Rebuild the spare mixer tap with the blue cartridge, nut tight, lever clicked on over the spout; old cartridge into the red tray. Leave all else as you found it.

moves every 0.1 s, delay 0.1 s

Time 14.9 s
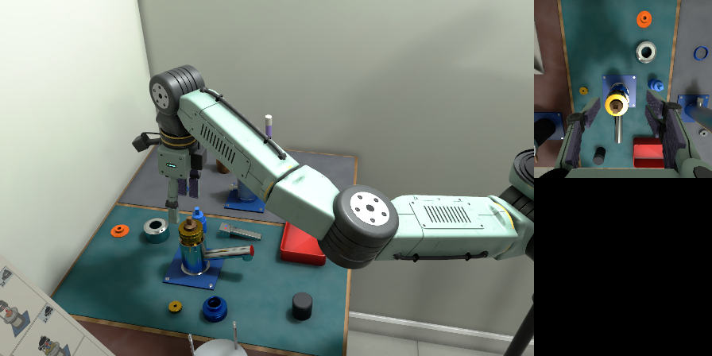C537 R458648421493600501521501598071e532617371

R504529496500502497500e502506491
R501529499
R500522500
R500510500
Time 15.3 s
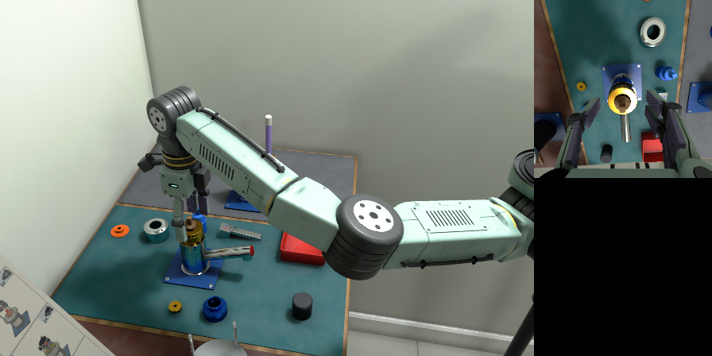C537 R461658418500600500526500596071e533618367

hold
hold
hold
R500500500500500500460
R500500500500500500460
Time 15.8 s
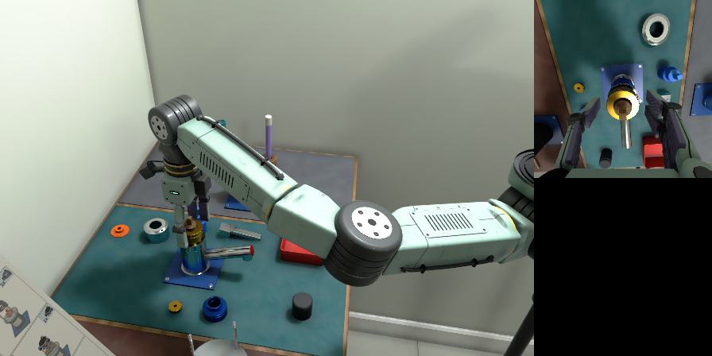C537 R461661418500600500526500596071e532620366

R500500500500500500460
R500500500500499500460
R500500500500500500460
R500500500500500500460
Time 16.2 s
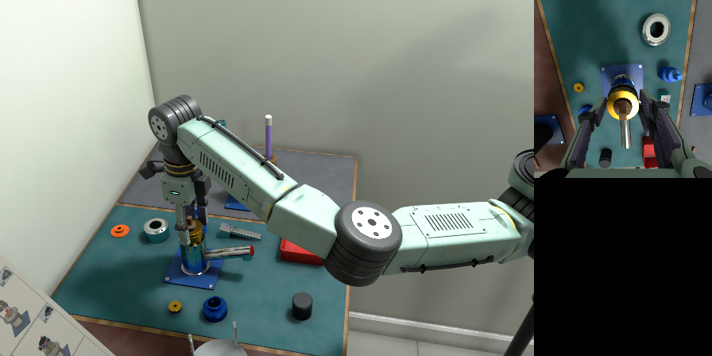C537 R461661418500600500526500597047e532620366

R500500500500500500490
R500500500500499500490
R500500500500496500490
R500500500500491500500
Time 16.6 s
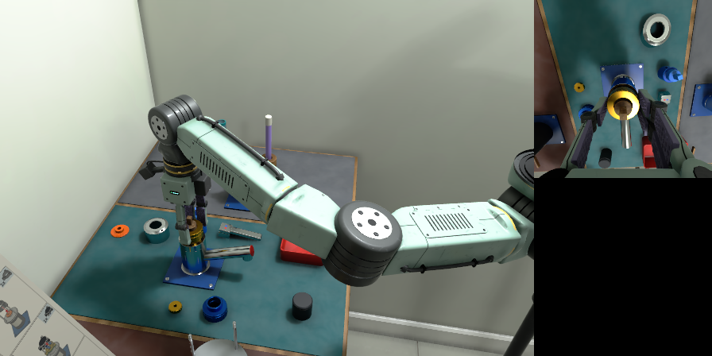C537 R461661418500600500526500597046e532620366

R500500500500483500500
R500500500500474500500e499498501
R500500500500462500500
R500500500500452500500e501495500
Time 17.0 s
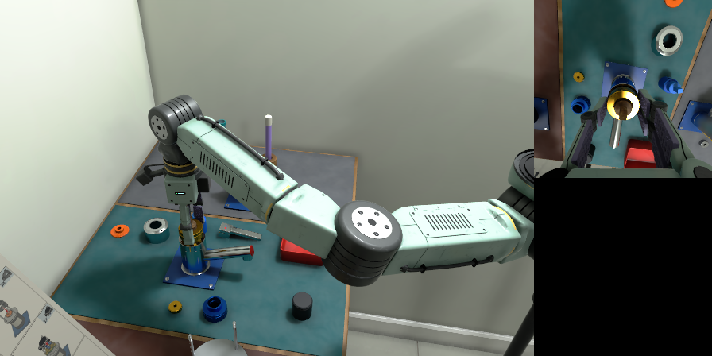C537 R461660418500600500496500600046e532620366

R500500500500446500500
R500500500500446500500
R500500500500446500500e501497500
R500500500500446500500
